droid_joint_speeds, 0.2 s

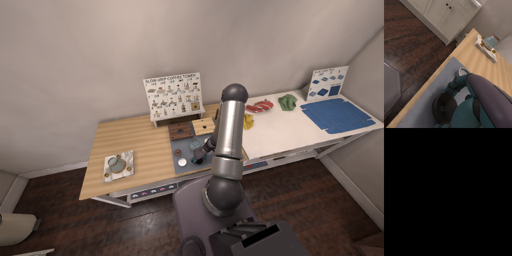R joints 30 68 3 109 -125 -36 5, 347 -41 30, 0 0 -100, -3 100 0, 63, tips 15 8 124, 24 86 125, 6 86 125, -10 40 66, -21 39 60. Torso joints 823. Base. Camera 13 129 920, 57 -19 -80, -32 -95 0

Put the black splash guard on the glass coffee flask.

[0.00, 0.00, 0.00, 0.00, 0.00, 0.00, 0.00, 0.45, -0.001, 0.028, 0.000, 0.000, -0.027, 0.000, 0.000, -0.029, 0.003, 0.000, 0.000, 0.000, -0.001, 0.000, -0.006, 0.000, 0.000, 0.000, 0.00]
